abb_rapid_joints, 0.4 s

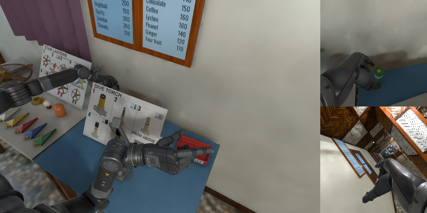R joints 35 -7 14 140 -62 -57 77, 411 -443 435, 85 -53 3, -50 -76 41, 72, tips 15 -12 123, 15 106 124, 6 44 74, -10 40 67, -21 39 60. L joints 81 22 -68 42 81 -43 31, 758 146 127, 7 -55 -83, -99 -13 0, 37, tips 15 -11 125, 15 -81 125, 6 -44 74, -10 -40 66, -21 -39 60. Torso joints 221. Base. Camera 97 -482 819, 67 32 -67, 48 -87 7
T_ROB_R: MoveAbsJ [35.3,-6.9,14.0,139.9,-61.6,-56.6,76.7], vmax, fine, tool0;
T_ROB_R: g_MoveTo 71.9;
T_ROB_R: Set_thumb [15.1,-12.3,123.0];
T_ROB_R: Set_index [15.3,105.5,123.8];
T_ROB_R: Set_middle [6.0,43.8,74.4];
T_ROB_R: Set_ring [-10.0,40.1,66.6];
T_ROB_R: Set_little [-21.1,39.4,59.6];
T_ROB_L: MoveAbsJ [81.0,21.7,-67.8,42.3,80.9,-42.9,31.2], vmax, fine, tool0;
T_ROB_L: g_MoveTo 36.7;
T_ROB_L: Set_thumb [15.3,-10.7,124.7];
T_ROB_L: Set_index [15.2,-81.1,125.5];
T_ROB_L: Set_middle [5.8,-43.7,74.1];
T_ROB_L: Set_ring [-10.0,-40.1,65.6];
T_ROB_L: Set_little [-21.5,-38.7,59.7];
Set_torso [220.7];
Set_base [0.0,0.0,0.0];

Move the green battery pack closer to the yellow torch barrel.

T_ROB_R: g_MoveTo 71.7;
T_ROB_R: Set_thumb [14.9,-12.0,123.1];
T_ROB_R: Set_index [15.6,105.6,124.2];
T_ROB_R: Set_middle [6.0,43.7,74.3];
T_ROB_R: Set_ring [-10.1,40.2,66.8];
T_ROB_R: Set_little [-21.6,39.3,59.5];
T_ROB_L: MoveAbsJ [79.8,20.1,-67.9,40.8,80.3,-41.2,31.2], vmax, fine, tool0;
T_ROB_L: g_MoveTo 34.0;
T_ROB_L: Set_thumb [15.3,-12.8,124.7];
T_ROB_L: Set_index [15.2,-80.5,125.5];
T_ROB_L: Set_middle [6.0,-43.7,74.5];
T_ROB_L: Set_ring [-10.1,-40.4,66.3];
T_ROB_L: Set_little [-20.5,-38.7,59.7];
